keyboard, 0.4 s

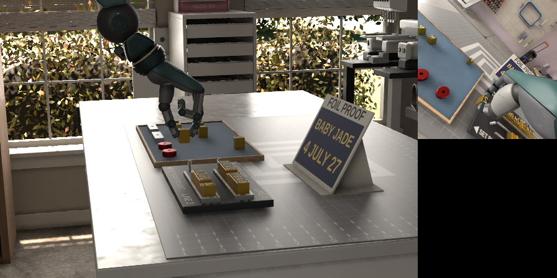R -54 268 1287, 0 100 0, 98 0 19, 5, tips 15 34 124, 16 63 125, 7 44 64. Base. Camera 348, 0 22 98, 100 2 0

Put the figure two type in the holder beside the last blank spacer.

> x5 B -98 0 0.0
